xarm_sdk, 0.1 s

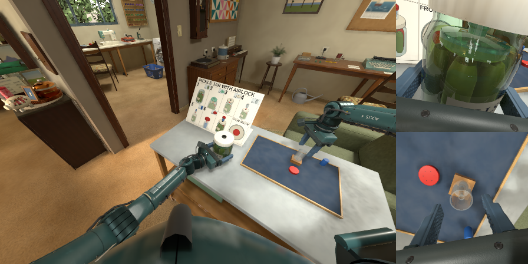R 461 -551 906, 0 1 -100, 98 -17 0, 58. L 534 -185 860, 43 -90 -8, -90 -43 0, 96. Base. Camera 113 -9 1370, 74 -8 -67, -11 -99 0
right.set_servo_cartesian([460.6, -551.4, 905.7, -179.8, -0.7, 80.0])
right.set_gripper_position(451)
left.set_servo_cartesian([534.3, -185.2, 860.0, -178.7, -85.7, -65.6])
left.set_gripper_position(739)
base.move(0.0, 0.0, 0.0)

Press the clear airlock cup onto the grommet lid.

right.set_servo_cartesian([460.5, -549.0, 886.5, -179.8, -0.7, 80.0])
left.set_servo_cartesian([534.5, -185.5, 860.0, -178.9, -85.6, -65.4])
left.set_gripper_position(672)
base.move(0.0, 0.3, 0.0)
